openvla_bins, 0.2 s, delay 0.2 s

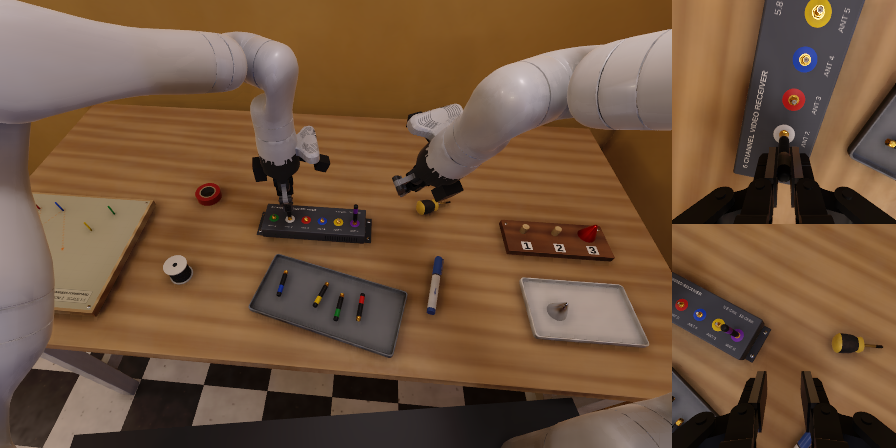R 145 -73 659, -18 20 96, 92 -32 24, 27. L -108 -52 763, 0 61 79, 16 78 -60, 9. Camera 670, 0 -61 -79

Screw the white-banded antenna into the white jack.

128 128 128 128 128 128 80 128 129 128 128 156 164 18
